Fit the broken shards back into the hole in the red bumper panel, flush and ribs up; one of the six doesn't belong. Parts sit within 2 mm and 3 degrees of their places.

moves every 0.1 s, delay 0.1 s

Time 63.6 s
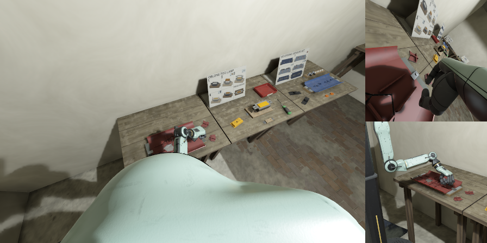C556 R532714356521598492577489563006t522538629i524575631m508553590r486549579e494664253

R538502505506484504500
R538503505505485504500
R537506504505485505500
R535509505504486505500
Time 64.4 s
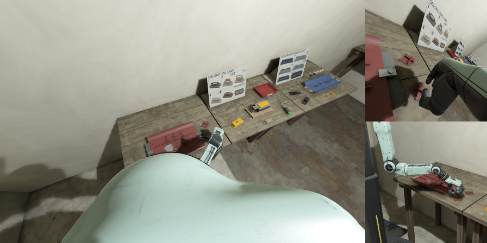C557 R561722360506599509546489588006t522538629i524575631m508553590r486549579e499664254

R504509500
R500505500
hold
R500500500
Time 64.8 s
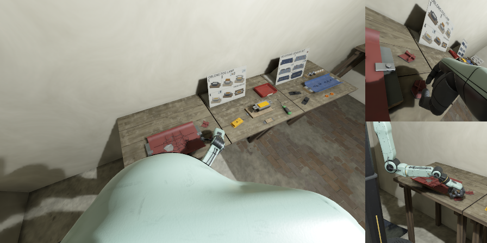C557 R563725361506599510544489589006t522538629i524575631m508553590r486549579e501663256

hold
R500501499
R500506499500500501500
R500510500
R500510500
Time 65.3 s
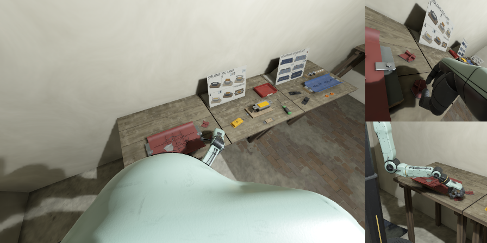C557 R563726360505599510544489589006t522538629i524575631m508553590r486549579e501663256

R500507500
R500504500
R500503500
hold
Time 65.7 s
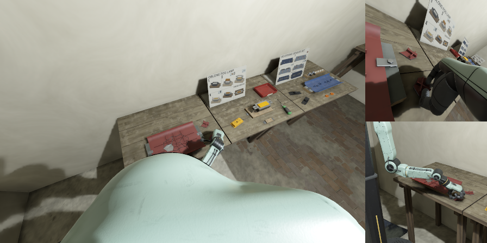C557 R563730360505599510544489589006t522538629i524575631m508553590r486549579e501663257

hold
Ri500499500
Rt500503500i500496500
Rt500504500i500495500
Rt500504500i501495500
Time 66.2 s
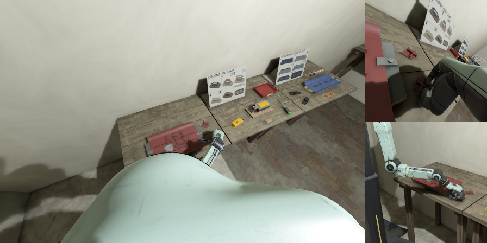C557 R563730361505599510544489589002t522540629i524571631m508553590r486549579e501663257

Rt500503500i501495500
Rt500503500i501495500
Rt500503500i500495500
Rt500504500i500496500
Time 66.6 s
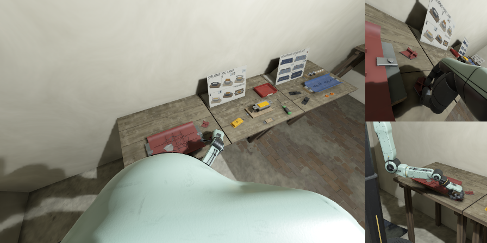C557 R563730361505599510544489589000t522544629i525566631m508553590r486549579e501663257

Rt500504500i500499500
Rt501502498i501497498m500500499
Rt501505496i501493495m500500496r500500497
Rt501508495i502490494
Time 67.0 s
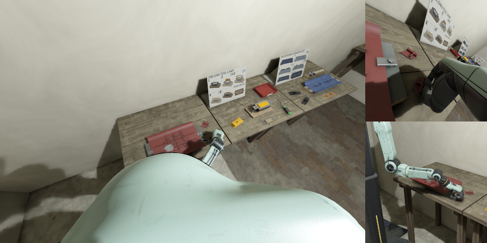C557 R563730361505599510544489589000t522546629i525564631m508553589r486549579e501663257

Rm500500496r500500496
Rt501509495i502491495m500500496r500500497
R500496500t501510495m500500496r500500497
R499490500m500500496r500500497
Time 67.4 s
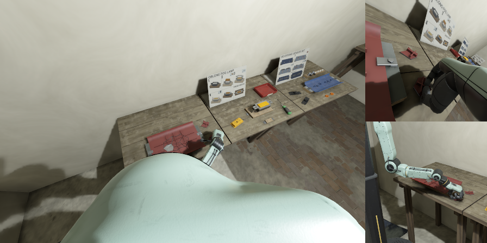C557 R563730360505599510544489589000t522546628i526563630m508553583r486549575e501663257

R495483499500496500500i501491495m500500496r500501497
R488477497500491500500
R478475495500484500500m500500497r500501497
R469476494500477500500
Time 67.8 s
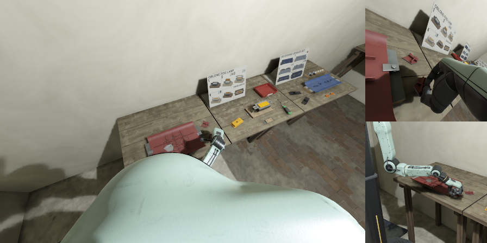C557 R559722360504599511535489593000t522546628i525563630m508553579r486550571e500664255

R465480494500474501500m500501498r500501497
R463485493500473501500
R463488493500472501500
R462490493500471501500
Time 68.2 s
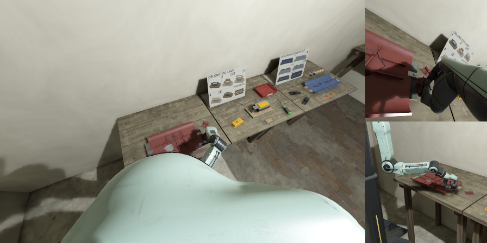C557 R541713356500599512491488599000t522546628i525563631m508554576r486551568e497664251

R462492493499472502500
R462493493499472502500
R462494493500472501500
R462496493500472501500
